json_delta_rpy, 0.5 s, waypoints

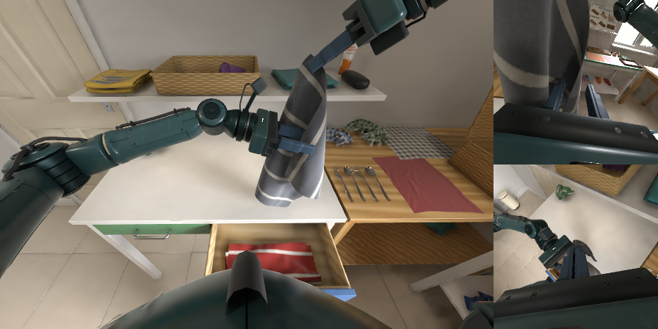R 465 -125 1323, 43 56 -71, 77 -63 -3, 2. L 425 -131 1179, -12 -97 -21, -99 13 0, 37. Base. Head 0 43. Camera 112 0 1404, 73 0 -68, 0 -100 0

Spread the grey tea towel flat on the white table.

{"right": {"position": {"x": -0.2, "y": 0.0, "z": 0.4}, "rotation": {"roll": 0.0, "pitch": 0.0, "yaw": -0.4}, "grip": 0.00}, "left": {"position": {"x": -2.9, "y": -0.7, "z": -17.0}, "grip": 0.13}, "base": {"forward": 0.5, "left": 0.0, "turn_left": 0.0}, "head": {"pan": 0.1, "tilt": -0.2}}
